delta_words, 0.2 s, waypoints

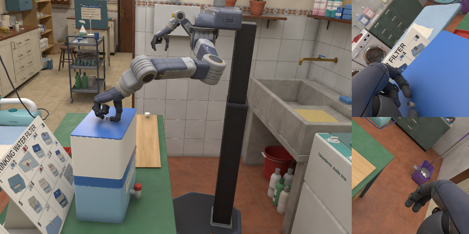R -79 340 2027, 0 100 0, -98 0 -18, 53, tips 15 13 124, 24 81 126, 7 81 125, -10 40 66, -21 39 59. L -215 423 993, -11 99 -4, 96 10 -26, 10, tips 18 -28 106, 20 -63 108, 7 -44 66, -10 -41 58, -22 -41 52. Base. Camera 740, 2 37 93, 100 -6 0

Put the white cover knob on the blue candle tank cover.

R right 0 close 1t500500500i501500500m500500500r500500500l500500500 L up 6 ccw 1 open 1t499499500i498498500m500500506r500501505l501503504 B500500500
